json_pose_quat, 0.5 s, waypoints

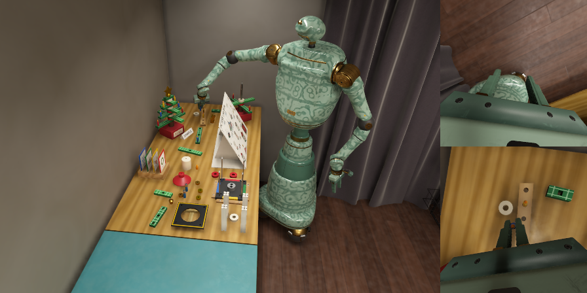R 290 -687 870, -19 -39 -90, -90 44 0, 10. L 25 339 578, -5 19 -98, 100 2 -5, 54. Base. Camera 1628 948 1954, -57 -60 -56, -73 68 0
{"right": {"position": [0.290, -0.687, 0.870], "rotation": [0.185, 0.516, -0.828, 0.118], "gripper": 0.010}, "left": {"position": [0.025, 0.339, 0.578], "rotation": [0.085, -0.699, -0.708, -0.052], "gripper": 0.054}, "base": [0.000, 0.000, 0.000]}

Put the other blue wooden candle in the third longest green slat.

{"right": {"position": [0.339, -0.692, 0.879], "rotation": [0.144, 0.732, -0.644, 0.170], "gripper": 0.000}}
